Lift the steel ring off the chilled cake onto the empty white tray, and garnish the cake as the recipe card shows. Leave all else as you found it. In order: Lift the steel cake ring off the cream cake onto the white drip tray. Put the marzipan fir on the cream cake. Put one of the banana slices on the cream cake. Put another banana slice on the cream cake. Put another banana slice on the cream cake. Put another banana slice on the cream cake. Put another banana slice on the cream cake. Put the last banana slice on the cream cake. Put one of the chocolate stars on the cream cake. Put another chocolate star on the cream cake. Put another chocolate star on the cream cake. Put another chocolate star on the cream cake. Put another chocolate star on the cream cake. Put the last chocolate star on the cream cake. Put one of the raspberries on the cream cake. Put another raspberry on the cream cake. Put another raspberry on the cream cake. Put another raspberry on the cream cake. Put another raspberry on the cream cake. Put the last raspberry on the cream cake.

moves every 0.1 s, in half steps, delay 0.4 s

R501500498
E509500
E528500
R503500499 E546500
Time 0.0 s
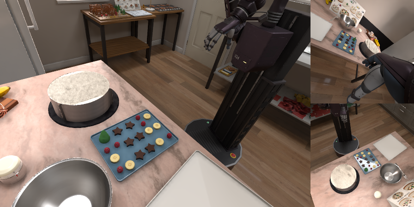C541 R570565416500600500406500467081t513490603i518589604m503590605r489590602l476588586e584504490

E549500
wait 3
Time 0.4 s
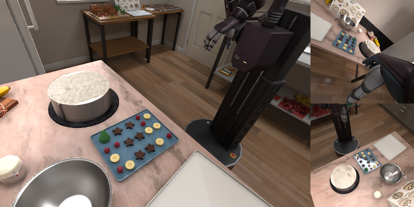C541 R570565416500600500406500467081t513490603i518589604m503590605r489590602l476588586e584504490

hold
hold
hold
hold
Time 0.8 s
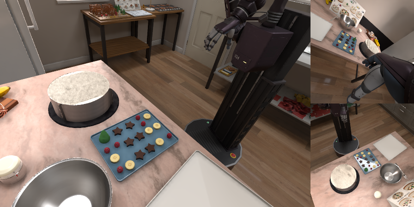C541 R570565416500600500406500467081t513490603i518589604m503590605r489590602l476588586e584504490

B501500501
B508502503
B518504508
B530507514
B541510519
B551512523
B557514526
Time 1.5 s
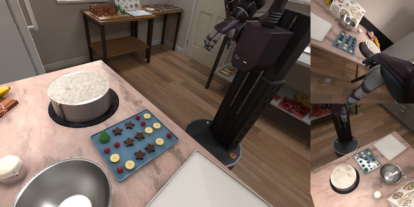C541 R570565416500600500406500467081t513490603i518589604m503590605r489590602l476588586e583504489

B561515528
B564516529
B564516529
B564516529
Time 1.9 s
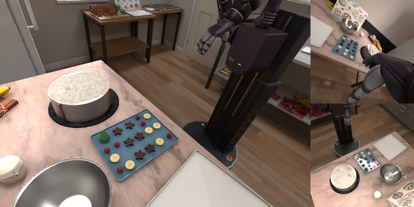C541 R561565405500600500407500463081t513490603i518589604m503590605r489590602l476588586e568504476

B559514527
R501500498 B552512524
B544510520
B534508516
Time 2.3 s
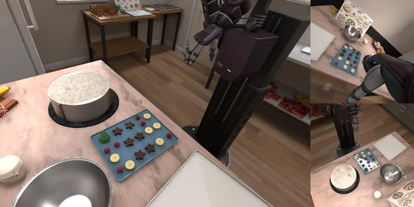C541 R541565379500600500411500454081t513490603i518589604m503590605r489590602l476588586e545504453

B524506511
B513503506
hold
hold
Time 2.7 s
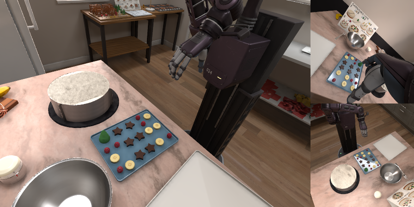C541 R528566357500600500415500448081t513490603i518589604m503590605r489590602l476588586e526504432

hold
hold
hold
hold
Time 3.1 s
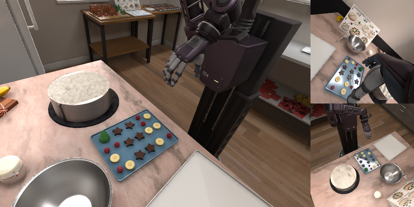C541 R525566350500600501416500446081t513490603i518589604m503590605r489590602l476588586e521504426

hold
hold
Rm500499500
Ri498500500m500484499r500491501l500498501
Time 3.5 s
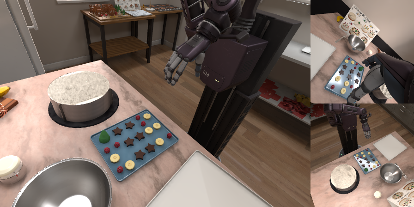C541 R525565351500600500416500446081t513490603i518589604m503590605r489590602l476588586e521504426

Ri496500500m500463488r500464495l502480506
Ri496500500m501454468r502447473l505455497
Ri497500500m502466464r502458456l506449473
Rm501485474r502481463l503469461
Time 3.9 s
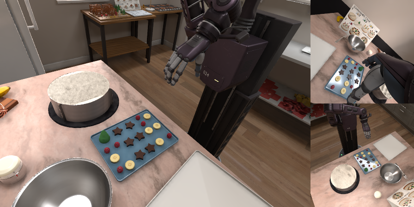C541 R525565351500600500416500446081t513490603i518589604m503589605r489590602l476588586e521504426

Rr501497482l502491469
Rm500499494l500500489
Rr500501496l501500496
R503502500500500497500
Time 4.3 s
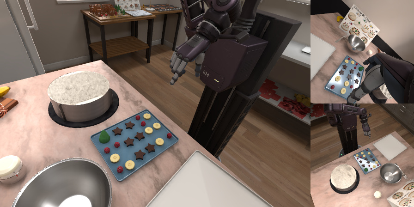C541 R525565351500600500416500446062t513490603i514589604m504540576r491536576l481541582e521504426

R508506500497504489500r500500498
R516512501491510475500e487504510
R527518501485518455500e479506519
R540520502481528434500e469512526
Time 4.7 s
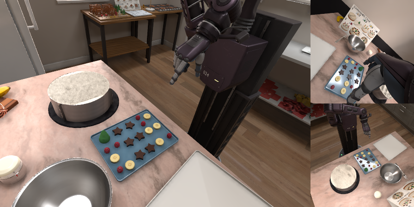C541 R525565351500600500416500446061t513489603i513589604m505536564r492533557l482532552e521504426

R550516501476540415500l500501500e459520533
R552502498474552400500e453526540
R548484491473566384500e448532547
R534462483474580369500e444538555
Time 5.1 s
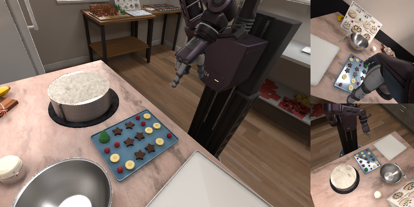C541 R528568351516599494414511451061t513489603i513589604m505536563r492533556l483532551e519505428

R505442477478594356500e441546560
R463430475484602347500e443552564
R419434480488610340500
R374452492492618336500
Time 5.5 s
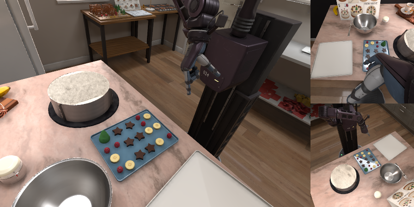C541 R540568350566567465425560474061t513489603i513589604m505536563r492533556l482533550e510509435

R340484512498620336500
R320524537502620337500
R321566563503620344500e476564571
R341600589506616356500e483564567
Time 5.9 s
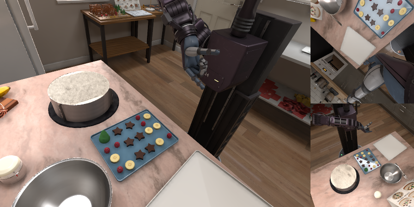C541 R534552344549489414505599491061t513489603i513589604m505536563r492533556l482533550e499519448

R371624607508610368500
R406634617510604381500
R442630617513592401500
R473614608514580416500
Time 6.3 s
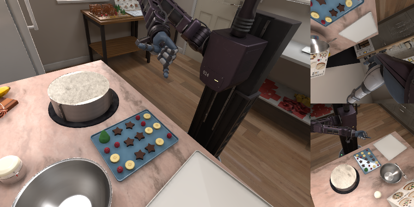C541 R496555350450490414574547452061t513489603i513589604m505536563r492533556l482533550e492531462

R493592591513566435500
R504570571512550450500
R508546547509532470500
R506520523505516486500
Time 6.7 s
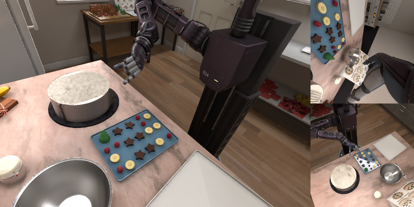C541 R474583374423554466539499408061t513489603i513589604m505536563r492533556l482533550e491543474

R503506506
hold
hold
hold
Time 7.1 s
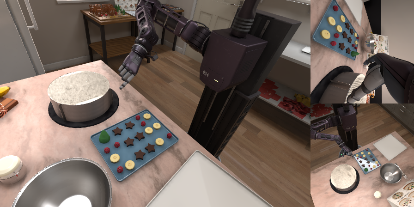C541 R474599391441581497503499400061t513489603i513589604m505536563r492533556l482533550e492548479

hold
R504498499
hold
R503498497
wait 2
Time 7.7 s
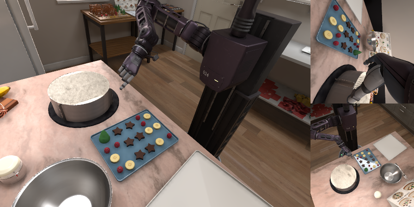C541 R474600392442582500500500400061t513489603i513589604m505536563r492533556l482533550e492548480

hold
R499510499500500497500t500512501i500489501
R494520497501500496500
R489526497500502494500t500514501i500486501
R487524496500502494500t500512500i500487500
R490524496500500494500t500512500i500487500
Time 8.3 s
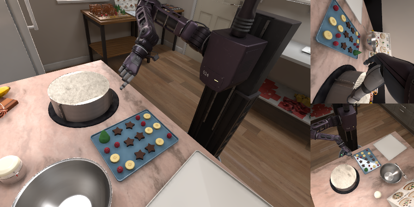C541 R474600391442582499501500400061t513489603i513589604m505536563r492533556l482533550e492548479

R490524496501500496500t500511500i500489500
R490526496501500496500t500510500i500488500
R489526497500500494500t500508500i500495500
R487524496t500508500i500494500
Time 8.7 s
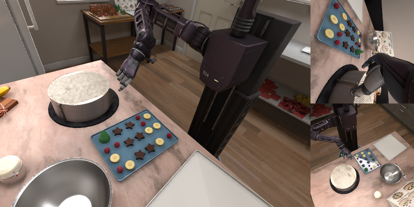C541 R472605391445584500500500400036t513506605i513572606m505536563r492533556l482533550e491550479

R486522497t500504500
R483520497t500501500i500498500e494522497
R482518499500502503500t501510497i501490497m500500499r500501499l500500499e496522501
R480516500t500501500i500498500r500501500e497518503
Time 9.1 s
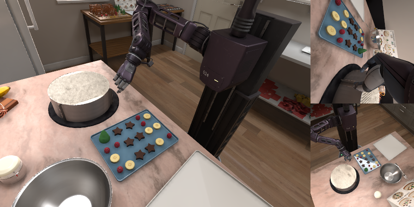C541 R470610390449586500500500400017t513518605i513558606m505536563r492533556l482533550e489552477

R480514500501500504500t501508498i501492498m500500499r500500499
R482506499t499497501i499504501m500501500r500500501
R486502497t500502501i500498501m500500501
Rt499501501
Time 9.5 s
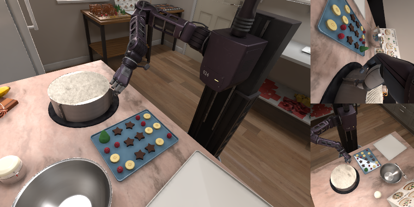C541 R466614390449586500499500400008t513524604i513554605m505536563r492534555l482533550e488555477

Rt499504500i500496500
Rt499505500i500494500
Rt500505500
Rt500505500i501494499
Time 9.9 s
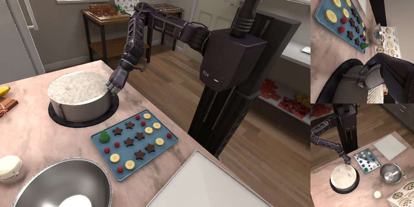C541 R462616390447585501500501400005t513526604i513552605m505537562r492534556l482533550e488557476

Rt500506500
Rt500511496i502488495m500500499r500500499
R500500500t502518491i504480491m500500497r500500497l500500498
hold
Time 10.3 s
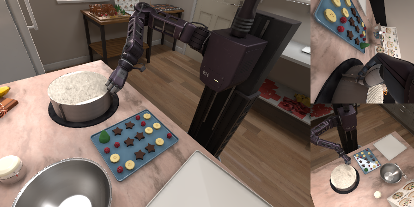C541 R462616390447585501500501400000t513531605i513546606m505536563r492534556l482533550e488557476

Rt501516492m500500497l501500498
Ri503483492m500500497r500500498l501500498
Rt501517493r500500498
Rm500500497r500500498l500500498
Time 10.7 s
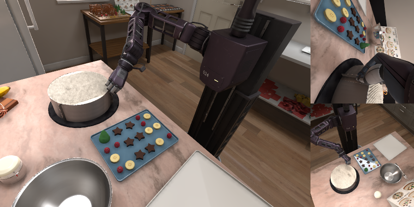C541 R462616390447585501499501400000t514534605i514544605m505536562r492534555l482533549e488557476

hold
Rm501500497r500500498l500500498
R503500500
Rm500501498r500500498l500501498
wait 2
R503496500m500501499r499501499l500501499
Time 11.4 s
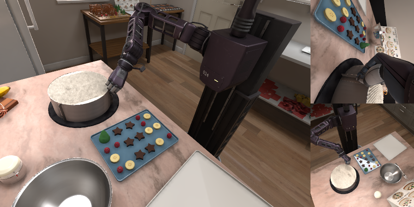C541 R462616390447585501499501400000t514534604i515543605m505536555r492534550l482533545e488557476

R503492500
R503488500
Rt502520490i504479489r500501499
R506490500499500501500t502524488i504475486
R510490498t503527485i506472483r500501499
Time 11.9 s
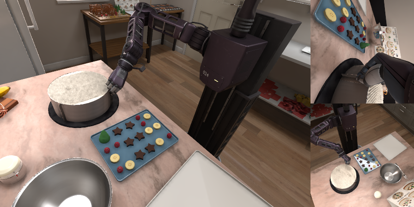C541 R462616390448585501499501400000t514534604i515543605m505538553r492534548l482535543e488557476

R511490500t503530483i507469480r500501500
Rt504533480i508467477
R506490500t504534478i508466475
R499490499
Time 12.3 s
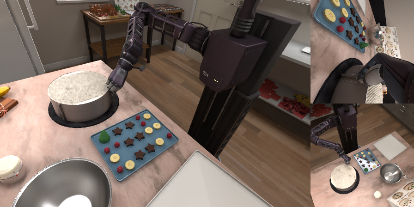C541 R462615390448585501499500400000t514534604i514543605m505538553r492535547l482535542e488556477

R496492499
R496492499
R501494499
R510494498
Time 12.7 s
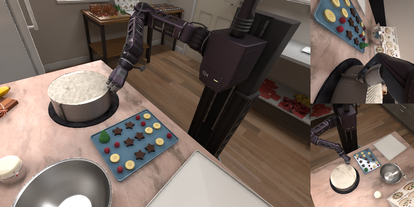C541 R462615390447585501499500400000t514535604i514543605m505538553r492536547l482535542e488556477

R513492498
R513492498
R507492498
R500492500
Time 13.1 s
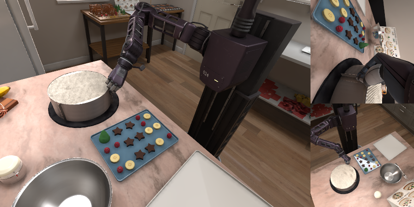C541 R462615390447585500499500400000t514535604i514543605m505538553r492536547l482535542e488556477

R496492499
R497492500
R503492500
R508492500
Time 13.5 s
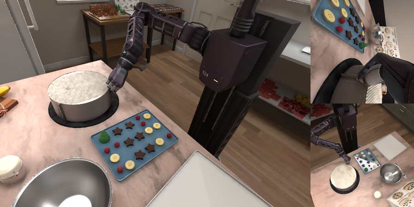C541 R462615390447585500499500400000t514535604i514543605m505538553r492536547l482535542e488556477

R513492498
hold
R507492498
R500492500
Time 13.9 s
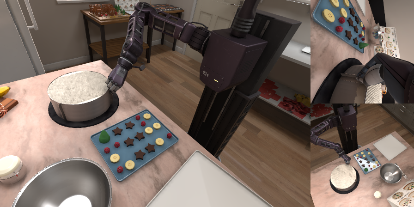C541 R462614390447585500500500400000t515535604i514543605m505538553r492536547l482535542e488556477

R497492500
R497492500
R503492500
R510492498
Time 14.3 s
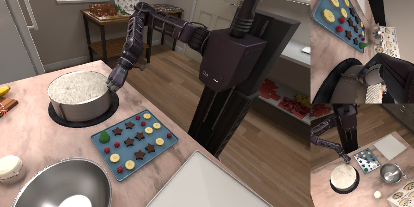C541 R462614390447585500499500400000t514535604i514543605m505538553r492536547l482535542e488556477

R513494498
hold
R508492500
R500492500
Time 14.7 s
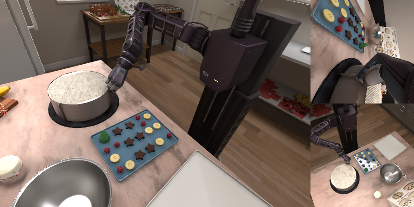C541 R462614390447585500500500400000t515535604i514543605m505538553r492536547l482535542e488556477

R497492500
R497492500
R503492500
R510492498
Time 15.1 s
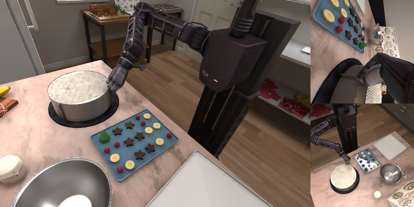C541 R462614390447585500499500400000t514535604i514543605m505538553r492536547l482535542e488556477

R514492500
hold
R507492498
R500492500
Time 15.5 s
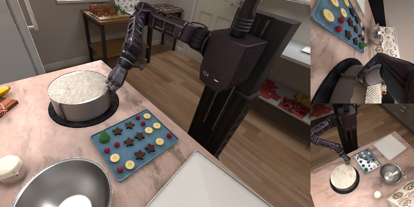C541 R462614390447585500500500400000t515535604i514542605m505538553r492536547l482535542e488556477

R497492500
R497492500
R503492500
R510492498
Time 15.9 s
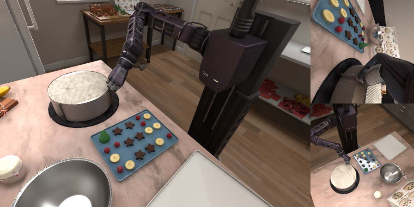C541 R462614390447585500499500400000t514535604i514543605m505538553r492536547l482535542e488556477

R514494500
hold
R507492498
R500492500
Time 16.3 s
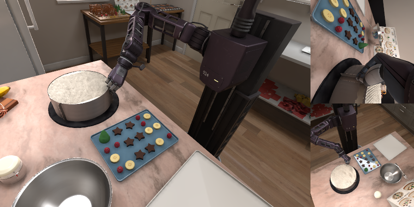C541 R462614390447585500500500400000t515535604i514542605m505538553r492536547l482535542e488556477

R497492500
R499492499
R503492500
R511492500
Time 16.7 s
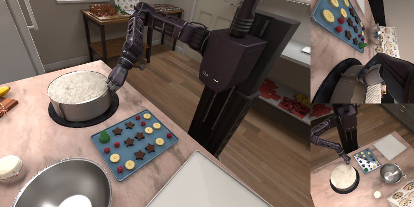C541 R462614390447585500499500400000t514535604i514542605m505538553r492536547l482535542e488556477

R514492500
Rt502534478i508465474
R507492498
R500492500
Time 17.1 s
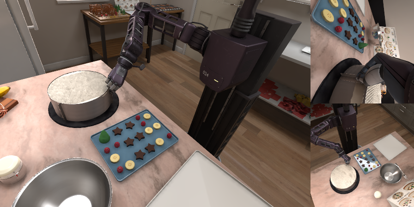C541 R462614390447585500500500400000t515535604i514542605m505538553r492536547l482535542e488556477

R497492500
hold
R501492499
R510494498
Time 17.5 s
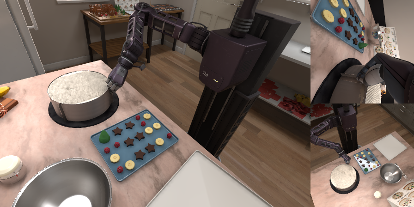C541 R462614390447585500499500400000t514535604i514543605m505538553r492536547l482535542e488556477

R513494498
R513494498
R508492500
R500492500
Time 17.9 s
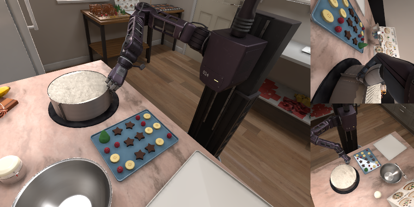C541 R462614390448585500499500400000t514535604i514542605m505538553r492536547l482535542e488556477

R497492500
R499492499
R501492499
R506492500
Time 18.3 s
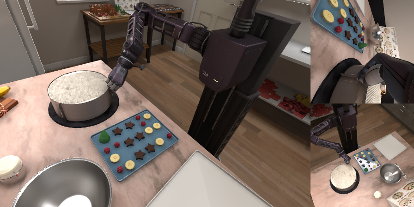C541 R462614390447585500499500400000t514535604i514543605m505538553r492536547l482535542e488557477

hold
R507494498
hold
hold
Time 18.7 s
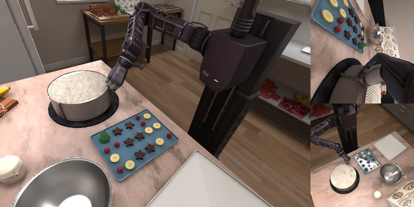C541 R461613390448585500500500400000t514535604i514542605m505538553r492536547l482535542e488556477

hold
R508492500
R511492500
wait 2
R503492500
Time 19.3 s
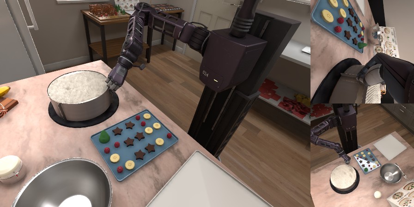C541 R462613390447585500499500400000t514535604i514542605m505538553r492536547l482535542e488556477

R497492500
R497492500
R499492499
R506492500
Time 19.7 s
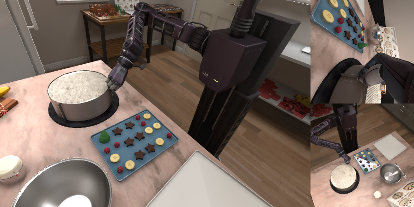C541 R462613390447585500499500400000t514535604i514543605m505538553r492536547l482535542e488556477

R511492500
R513492498
hold
R504492499
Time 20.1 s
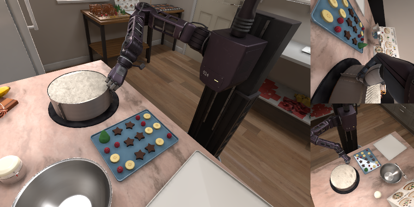C541 R461613390448585500500500400000t514535604i514542605m505538553r492536547l482535542e488556477

R497492500
R497492500
hold
R506492500
